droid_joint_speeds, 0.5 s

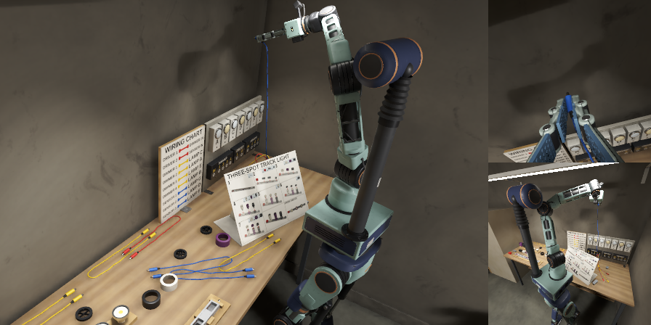R joints 104 -25 53 90 78 72 -63, 564 -62 747, 89 20 -41, 22 -98 0, 10. Torso joints 430. Base. Camera -419 1186 1036, 55 -69 -48, -74 -67 10

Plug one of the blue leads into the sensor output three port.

[0.00, 0.00, 0.00, 0.00, 0.00, 0.00, 0.00, 0.96, 0.000, 0.000, 0.000, 0.000]
